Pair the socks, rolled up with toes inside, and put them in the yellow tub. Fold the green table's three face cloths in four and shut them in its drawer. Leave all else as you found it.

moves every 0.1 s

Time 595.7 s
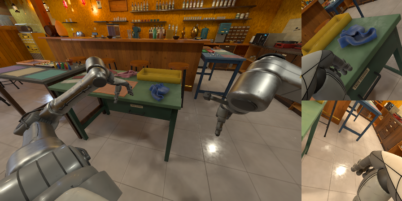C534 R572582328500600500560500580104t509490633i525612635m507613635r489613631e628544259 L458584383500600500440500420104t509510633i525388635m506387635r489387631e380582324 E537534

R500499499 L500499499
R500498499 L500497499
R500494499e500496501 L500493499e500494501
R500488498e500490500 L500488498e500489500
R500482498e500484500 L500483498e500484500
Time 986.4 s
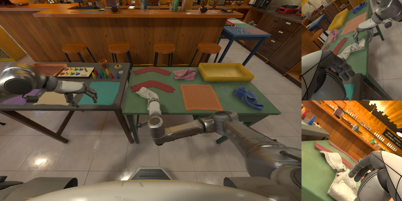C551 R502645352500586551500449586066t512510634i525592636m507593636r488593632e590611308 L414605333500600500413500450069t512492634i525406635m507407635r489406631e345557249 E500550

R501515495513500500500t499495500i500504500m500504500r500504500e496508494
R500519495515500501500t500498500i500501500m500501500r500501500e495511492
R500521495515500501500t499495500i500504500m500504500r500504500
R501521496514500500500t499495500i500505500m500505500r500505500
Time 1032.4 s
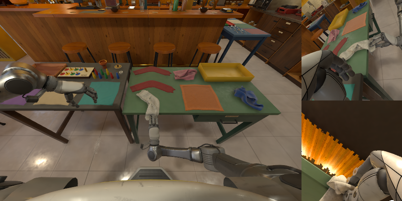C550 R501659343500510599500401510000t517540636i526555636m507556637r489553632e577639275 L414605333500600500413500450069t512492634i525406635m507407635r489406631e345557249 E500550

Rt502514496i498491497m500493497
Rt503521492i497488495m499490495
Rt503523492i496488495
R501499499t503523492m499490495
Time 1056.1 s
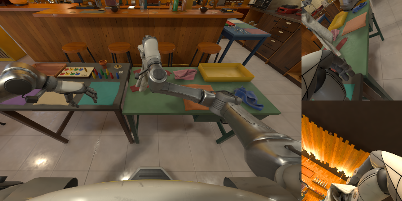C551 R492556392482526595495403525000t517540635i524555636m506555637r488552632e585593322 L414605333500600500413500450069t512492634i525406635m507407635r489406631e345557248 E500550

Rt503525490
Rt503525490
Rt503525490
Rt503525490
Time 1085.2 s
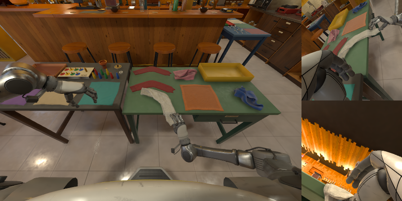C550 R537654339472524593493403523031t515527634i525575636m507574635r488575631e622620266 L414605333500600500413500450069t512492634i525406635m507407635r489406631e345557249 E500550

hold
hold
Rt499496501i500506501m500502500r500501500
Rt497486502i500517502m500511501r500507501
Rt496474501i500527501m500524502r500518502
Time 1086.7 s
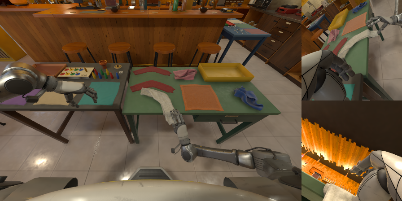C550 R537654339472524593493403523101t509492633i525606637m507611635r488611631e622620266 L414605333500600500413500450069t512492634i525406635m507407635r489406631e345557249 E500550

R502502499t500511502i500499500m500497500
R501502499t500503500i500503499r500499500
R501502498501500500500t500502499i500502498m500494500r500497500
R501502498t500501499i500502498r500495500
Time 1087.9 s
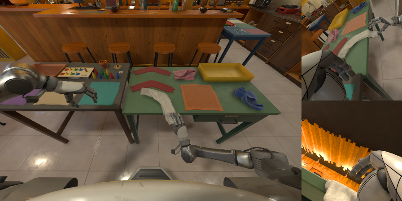C550 R538657338472523593493403522070t512510634i525595635m507597635r488594631e620620266 L414605333500600500413500450069t512492634i525406635m507407635r489406631e345557249 E500550

R501501498t501504500i500496500m500495500r500496500
R501501498501501500500t501503500i500495500m500495500r500495500
R501501499t501504500m500495500r500495500
R501501499t501504500i500495500m500495500r500495500
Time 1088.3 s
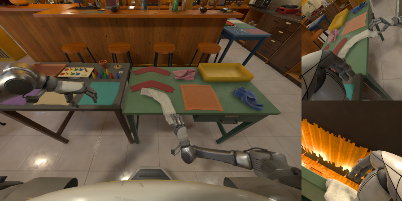C550 R538658338473523593493403522061t512513634i525590635m506591635r489589631e620621266 L414605333500600500413500450069t512492634i525406635m507407635r489406631e345557249 E500550

R501501499t501504500i500495500m500495500r500496500
R501501498t501504500i500495500m500495500r500495500
R501501499t501504500i500495500m500495500r500495500
R501501499t501504500i500495500m500495500r500495500
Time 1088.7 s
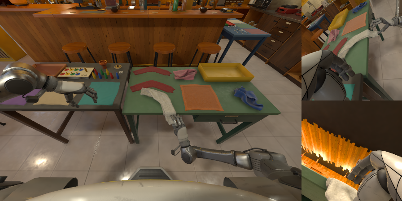C550 R538659338473523593493403522050t513518634i525584636m506584635r489583631e620621266 L414605333500600500413500450069t512492634i525406635m507407635r489406631e345557249 E500550

R501501499i500495500m500495500r500496500
R501501498501501501500t501503500i500495500m500495500r500495500
R501501498t501503500i500495500m500495500r500496500
R501501499t501505500i500495500m500495500r500495500
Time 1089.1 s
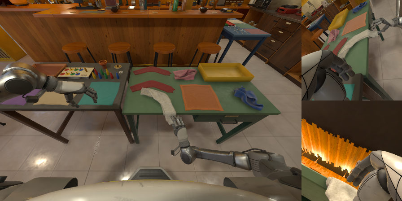C550 R538659338473522594494402521040t514522634i525578636m506578635r489577631e619622265 L414605333500600500413500450069t512492634i525406635m507407635r489406631e345557249 E500550

R501501499t501503500i500495500m500495500r500496500
R501501499t501504500i500495500m500495500r500495500
R501501499500501500500i500495500m500495500r500496500
R501501499t501505500i500495500m500495500r500495500
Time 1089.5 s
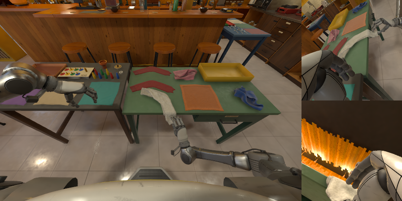C550 R538660338474522594494402521029t515526634i525571636m506571635r489571631e619623265 L414605333500600500413500450069t512492634i525406635m507407635r489406631e345557249 E500550

Rt501507501i500495500m500495500r500496500
R501500498t501504501i500495500m500495500r500495500
R501501498501501500500t501504500i500495500m500495500r500496500
R502501499t501505500i500495500m500495500r500495500
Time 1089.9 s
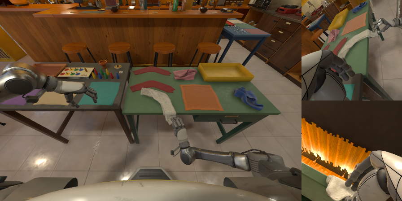C550 R539661337475521594495402520017t515532634i525565636m506565635r489566631e618623265 L414605333500600500413500450069t512492634i525406635m507407635r489406631e345557249 E500550

R501501499t501505500i500496500m500496500r500496500
R501501499t501505500i500495500m500495500r500495500
Rt501505500i500494500m500495500r500495500
R501500499500501500500t501505500i500494500m500495500r500495500
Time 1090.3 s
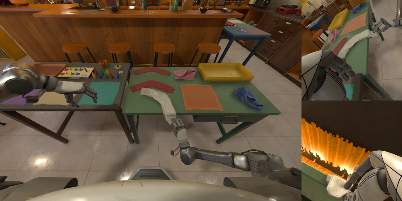C550 R539661337475521595495402520004t517538634i525559636m506559635r489559631e618623264 L414605333500600500413500450069t512492634i525406635m507407635r489406631e345557249 E500550

R501500499t501505500i500494500m500495500r500495500
Rt501505500i500494499m500495500r500495500
Rt501505500i500494499m500495500r500495500
Rt501506500m500495500r500496500
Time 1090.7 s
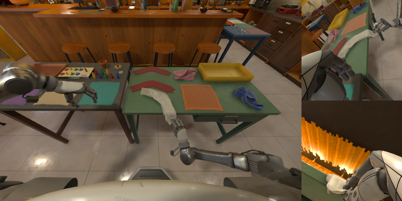C550 R539661337476521595495402520000t517540636i526554636m506554636r489553632e618624264 L414605333500600500413500450069t512492634i525406635m507407635r489406631e345557249 E500550

Rt501505499i499497499m500498499
Rt502512497i498494498m500496498
Rt502519493i497490496m499493496
Rt503523491i497488495m499492496
Rt503523492
Rt503522492
Rt503522492
Rt503522492
R501498499t503522492
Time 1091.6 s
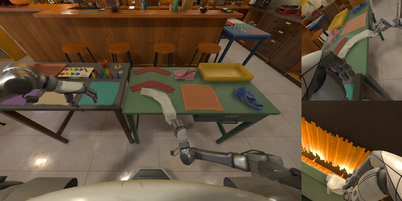C550 R539661337476521595495402520000t517542635i527554636m506553636r489552631e618624264 L414605333500600500413500450069t512492634i525406635m507407635r489406631e345557249 E500550

R500495499498500500500t503522492
R500490499494501499500t503522492
R499486498492501498500t503522492
R499482498490501498500t503522492
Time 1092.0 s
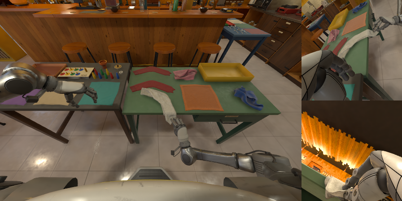C550 R539657337477530593493405529000t517542635i527554636m506553636r489552631e621621263 L414605333500600500413500450069t512492634i525406635m507407635r489406631e345557249 E500550

R498479499488502497500t503522492
R498477500486502497500t503522492
R498477501485502497500t503522492
R497476503484501497500t503522492e513486502
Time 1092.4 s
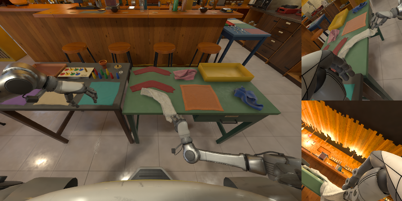C550 R538649337482550585490413549000t517542635i527554636m506553636r489552631e627616261 L414605334500600500413500450069t512492634i525406635m507407635r489406631e345557249 E500550

R496476506484500496500t503522492e511486507
R496476509484500496500t503522492e508486511
R496477512484500497500t502522492
R496479513483500497500t502521492
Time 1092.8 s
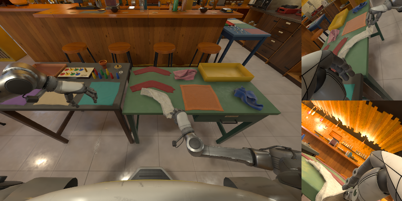C550 R536641341485569570486428568000t517542635i527554636m506553636r489552631e631610265 L414605334500600500413500450069t512492634i525406635m507407635r489406631e345557249 E500550

R495481515483500496500t502521492
R495485515484500496500t502521492
R496490516484500496500t502521492e496484533
R496492517483500497500t502521492
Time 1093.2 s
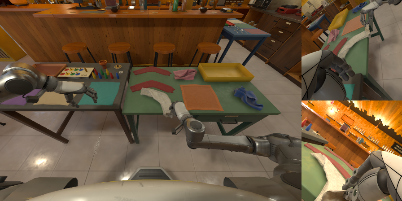C550 R534636347489585552482447583000t517542635i527554636m506553636r489552631e630605276 L414605333500600500413500450069t512492634i525406635m507407635r489406631e345557249 E500550

R496493519483500497500t502521492
R496494520483500496500t502521492
R496495520483500496500t502521492
R496496521483500496500t502521492
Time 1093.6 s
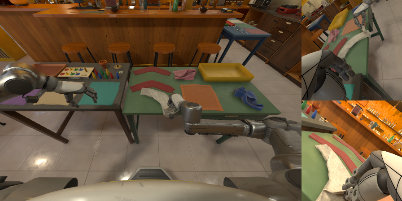C551 R532635355493595529479470593000t517543635i527554636m506553636r489552631e627597290 L414605333500600500413500450069t512492634i525406635m507407635r489406631e345557249 E500550

R496496522483501496500t502521492
R496496522483501496500t502521492e487472535
R497498521484500496500t502521492
R497500521485500497500t502521492
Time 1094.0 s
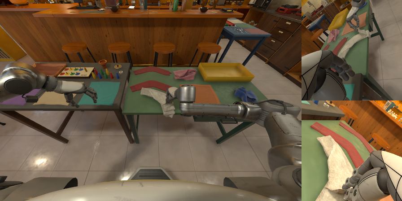C551 R531634363499600506479494598000t517543635i527554636m506553636r489552631e622586303 L414605333500600500413500450069t512492634i525406635m507407635r489406631e345557248 E500550

R496502521486500497500t502521492
R495505522486500497500t502521492
R496507522486500497500t502521492
R496509521486500498500t502521492
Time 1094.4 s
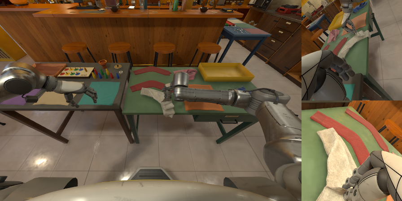C551 R529637372503599485479515597000t517543635i527554636m506553636r489552631e614580313 L414605333500600500413500450069t512492634i525406635m507407635r489406631e345557248 E500550

R497510519487500498500t502521492
R497512516488500497500t502521492
R497513513491500498500t502521492
R498516510493500498500t502521492
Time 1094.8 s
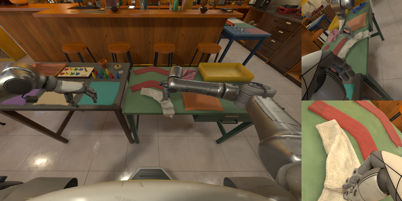C551 R527643378506595469480531593000t517543635i527554636m506553636r489552631e605578319 L414605333500600500413500450069t512492634i525406635m507407635r489406631e345557248 E500550

R500519507495500499500t502521492e484503508
R499518508496500499500t502521492
R499512512t502521492
R497505515499500500500t502521492
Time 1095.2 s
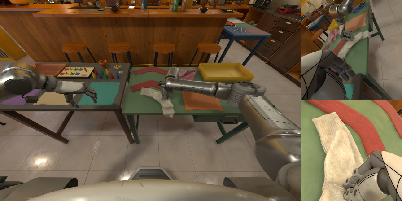C551 R527649382508593464480537591000t517543635i527554636m506553636r489552631e599579322 L414605333500600500413500450069t512492634i525406635m507407635r489406631e345557248 E500550

R497501518t502521492
R496499518t502521492
R497499516t502521492
R498499512t502521492
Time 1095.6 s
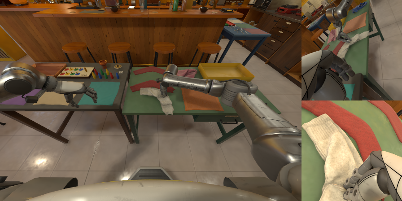C551 R525649389508593463480538590000t517543635i527554636m506553636r489552631e593579325 L414605333500600500413500450069t512492634i525406635m507407635r489406631e345557248 E500550

R499499509t502521492
R499499506t502521492
Rt502521492
Rt502521492
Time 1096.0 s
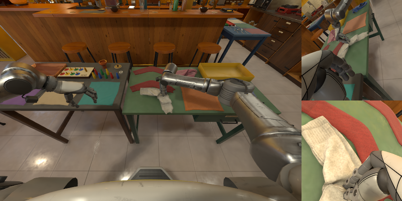C551 R524649392508593464480537591000t517543635i527554636m506553636r489552631e591579326 L414605333500600500413500450069t512492634i525406635m507407635r489406631e345557248 E500550

Rt502521492
Rt502521492
R501499499499500500500t502521492
R501496499498500499500t502521492
R501493498496500499500t502521492
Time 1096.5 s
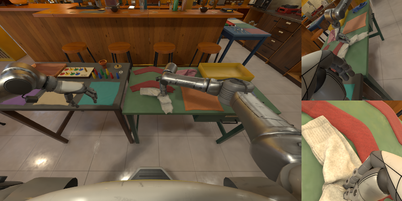C551 R524649392508592462480539590000t517543635i527554636m506553636r489552631e590578326 L414605333500600500413500450069t512492634i525406635m507407635r489406631e345557248 E500550

R502490497493500498500t502521492
R502491495492500498500t502521492
R502493493492500498500t502521492
R503497489492500498500t502521492
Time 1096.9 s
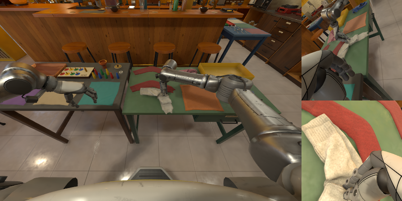C551 R525646389510588453481548586000t517543635i527554636m506553636r489552631e588576328 L414605333500600500413500450069t512492634i525406635m507407635r489406631e345557248 E500550

R504498486493500498500t502521492
R505498484493500498500t502521492
R505499483493500499500t502521492
R504499482493500499500t502521492
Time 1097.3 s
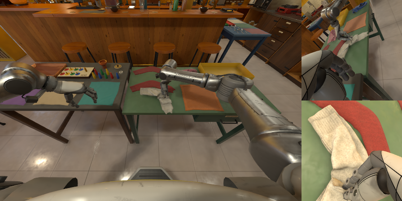C551 R527645383512582444483557580000t517543635i527554636m506553636r489552631e588575328 L414605333500600500413500450069t512492634i525406635m507407635r489406631e345557248 E500550

R504500482493500499500t502521492
R504499482493500498500t502521492
R504500483492500498500t502521492e498497501
R504500483492500498500t502521492
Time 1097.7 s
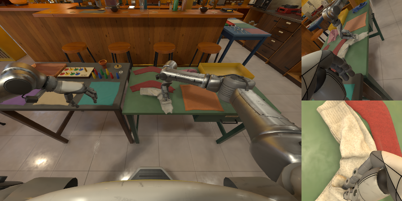C551 R528645376514576436484565574000t517543635i527554636m506553636r489552631e589575328 L414605333500600500413500450069t512492634i525406635m507407635r489406631e345557248 E500550

R504501484493500499500t502521492
R504502484493500499500t502521492
R505502484492500498500t502521492
R504502485492500498500t502521492
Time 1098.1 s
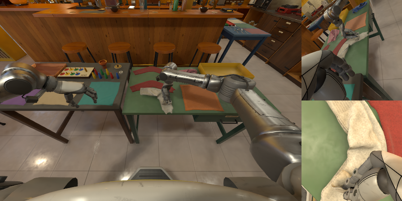C551 R529646369516568429486573567000t517543635i527554636m506553636r489552631e589575328 L414605333500600500413500450069t512492634i525406635m507407635r489406631e345557248 E500550

R504502487494500499500t502521492
R503502489495500499500t502521492
R503501491496500499500t502521492
R502501494t502521492
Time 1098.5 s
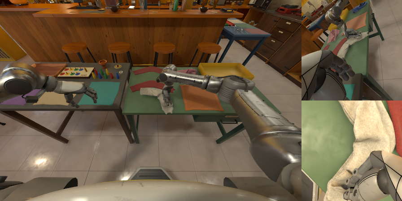C551 R530646365517562424487578561000t517543635i527554636m506553636r489552631e589576327 L414605333500600500413500450069t512492634i525406635m507407635r489406631e345557248 E500550

R501500497499500500500t502521492
Rt502521492
Rt502521492
Rt502521492
Rt502521492
Rt502521492
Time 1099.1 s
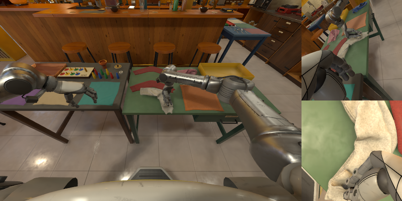C551 R530647364517561423487579560000t517543635i527554636m506553636r489552631e589577327 L414605333500600500413500450069t512492634i525406635m507407635r489406631e345557248 E500550

R501496498502500500500t502521492
R501492497504500501500t502521492
R502488496506500502500t502521492
R502485495508500502500t502521492
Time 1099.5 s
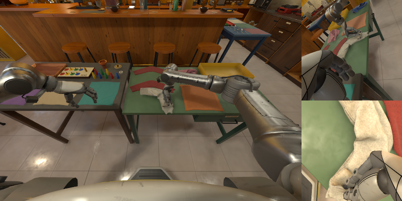C551 R531644363516567427486575565000t517543635i527554636m506553636r489552631e593575326 L414605333500600500413500450069t512492634i525406635m507407635r489406631e345557248 E500550

R502483494510500502500t502521492
R502482493511500503500t502521492
R503484491512500503500t502521492
R503488490513500503500t502521492
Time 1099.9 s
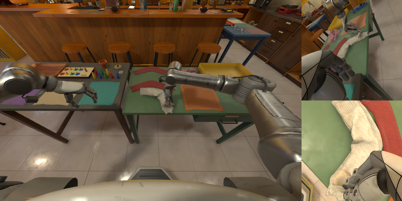C551 R531637361513579440484562577000t517543635i527554636m506553636r489552631e602572323 L414605333500600500413500450069t512492634i525406635m507407635r489406631e345557248 E500550

R503492489513500503500t502521492
R503495488514500503500t502521492
R503497487515500504500t502521492
R504498486515500504500t502521492e522503484
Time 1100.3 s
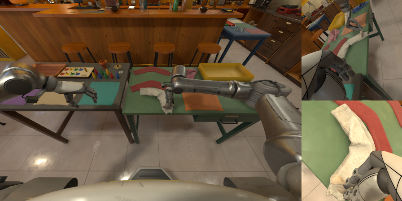C551 R532636357509590458481543588000t517543635i527554636m506553636r489552631e611573317 L414605333500600500413500450069t512492634i525406635m507407635r489406631e345557248 E500550

R504498485516500504500t502521492
R504499484516500503500t502521492
R504501483514500503500t502521492
R504504483512500503500t502521492
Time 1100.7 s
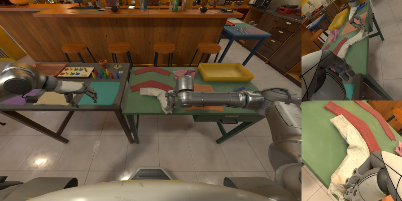C551 R533636352505597478479523595000t517543635i527554636m506553636r489552631e620576310 L414605333500600500413500450069t512492634i525406635m507407635r489406631e345557248 E500550

R505508482511500503500t502521492
R505512481510500503500t502521492
R505513483510500502500t502521492
R504511486510500502500t502521492
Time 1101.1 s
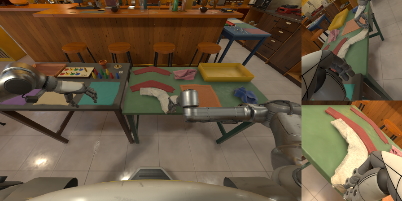C551 R534641346502600493479507597000t517543635i527554636m506553636r489552631e625584301 L414605333500600500413500450069t512492634i525406635m507407635r489406631e345557249 E500550

R502506492505500501500t502521492
R501503498497500499500t502521492
R499500506490500498500t502521492
R498498510486500497500t502521492
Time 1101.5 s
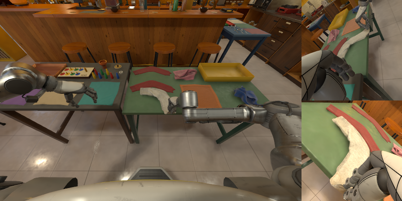C551 R534642346503599487479513597000t517543635i527554636m506553636r489552631e625585301 L414605333500600500413500450069t512492634i525406635m507407635r489406631e345557249 E500550

R498497513484500497500t502521492
R498497514484500497500t502521492
R497498514484500497500t502521492e482482524
R497499513484500496500t502521492
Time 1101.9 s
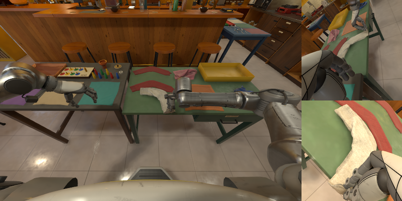C551 R533641351507593465480536591000t517543635i527554636m506553636r489552631e619578310 L414605333500600500413500450069t512492634i525406635m507407635r489406631e345557248 E500550

R498501513485500496500t502521492
R498503513485500497500t502521492
R498504513485500497500t502521492
R498505513485500496500t502521492
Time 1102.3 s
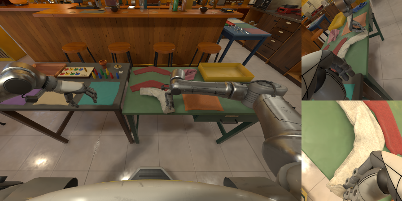C551 R532643356512582445482557580000t517543635i527554636m506553636r489552631e610574318 L414605333500600500413500450069t512492634i525406635m507407635r489406631e345557248 E500550

R498506513484500496500t502521492
R497507512485500497500t502521492
R498506510487500497500t502521492
R499506509489500497500t502521492
